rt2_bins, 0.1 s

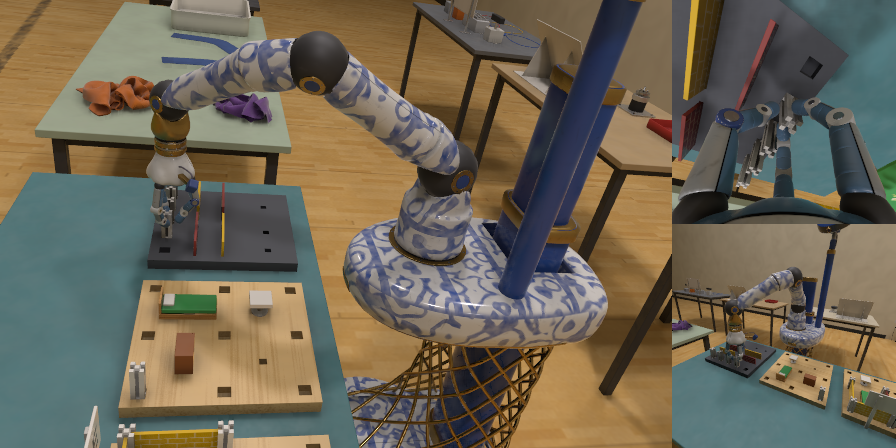R 573 -131 47, 0 0 -100, 100 0 0, 19, tips 0 -15 146, 17 9 147, -17 9 147. Base. Camera 497 920 692, -22 -83 -51, -98 17 15

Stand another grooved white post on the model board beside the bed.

0 128 128 128 128 128 128 227 128 129 128 128 128 128 128 128 128 128 128 128
